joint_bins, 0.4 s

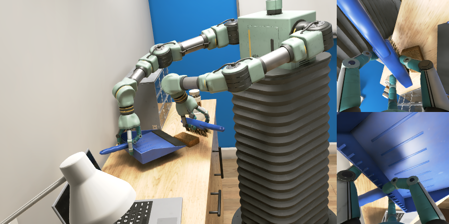R joints 84 26 -108 49 -99 78 63, 652 -257 866, 5 9 -100, -44 90 6, 71, tips 0 -58 147, -12 -7 115, -52 25 146. L joints 78 -10 -93 63 -108 109 42, 384 -147 912, -47 -4 -88, 88 6 -47, 59, tips 0 26 148, 38 -21 146, -37 -22 147. Torso joints 412. Camera 1325 1053 1542, -52 -78 -35, -80 59 -13

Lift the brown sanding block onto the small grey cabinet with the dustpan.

125 141 128 159 115 105 156 130 128 128 128 128 128 128 128 128 128 116 138 135 140 123 110 143 78 128 128 128 128 128 128 128 128 128 128
